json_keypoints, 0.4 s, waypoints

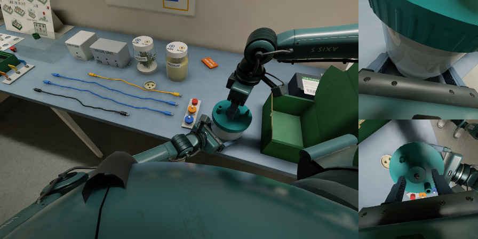R 373 -301 1007, -1 0 -100, -63 77 1, 57. L 373 -290 871, 23 -90 -38, -97 -25 1, 97. Base. Head -18 54. Camera 99 -23 1414, 56 -18 -80, -31 -95 0
{"right": {"points": [373.5, -301.3, 1127.4, 397.1, -330.7, 1007.2, 348.3, -271.0, 1007.7]}, "left": {"points": [345.3, -181.7, 916.0, 315.9, -304.1, 871.8, 429.1, -274.9, 870.2]}, "base": [0.0, 0.0, 0.000], "head": [-0.314, 0.935]}

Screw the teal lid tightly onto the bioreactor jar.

{"right": {"points": [373.3, -301.3, 1104.0, 397.1, -330.6, 983.8, 348.1, -271.0, 984.3]}, "left": {"points": [345.2, -181.9, 916.0, 320.9, -303.1, 871.5, 424.4, -276.1, 870.2]}, "base": [0.1, -0.1, 0.000]}
